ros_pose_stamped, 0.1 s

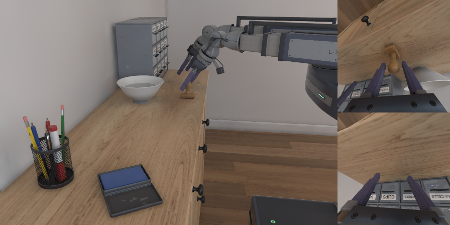R 651 -400 54, 53 -21 -82, 36 93 0, 80. L 611 -133 51, 52 -18 -83, 34 94 0, 47. Camera 485 1051 398, 16 -92 -36, -99 -16 -1
right_pose: {position: {x: 0.6513, y: -0.4005, z: 0.0544}, orientation: {x: 0.175, y: 0.938, z: -0.055, w: 0.295}}
right_gripper: {position: 0.0800}
left_pose: {position: {x: 0.6110, y: -0.1331, z: 0.0514}, orientation: {x: 0.164, y: 0.943, z: -0.048, w: 0.284}}
left_gripper: {position: 0.0466}

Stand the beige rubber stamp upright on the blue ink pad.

right_pose: {position: {x: 0.6513, y: -0.4006, z: 0.0544}, orientation: {x: 0.175, y: 0.938, z: -0.055, w: 0.294}}
left_pose: {position: {x: 0.6109, y: -0.1332, z: 0.0515}, orientation: {x: 0.164, y: 0.943, z: -0.048, w: 0.284}}
left_gripper: {position: 0.0220}
